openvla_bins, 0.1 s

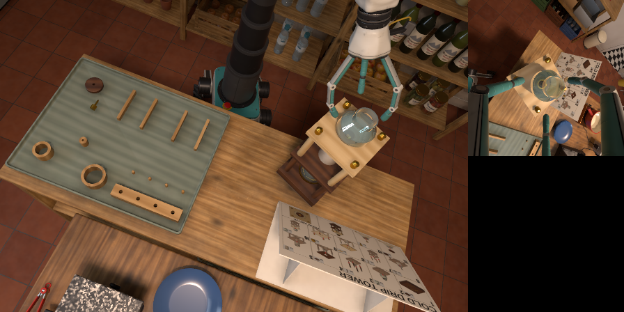R 292 -116 788, 15 67 72, -27 73 -62, 106, tips 0 -59 199, 51 30 200, -51 30 200. Base. Camera 1037, 15 -38 -91

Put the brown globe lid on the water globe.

128 128 128 128 128 128 154 128 128 128 128 128 128 128 128 128 128 128 128
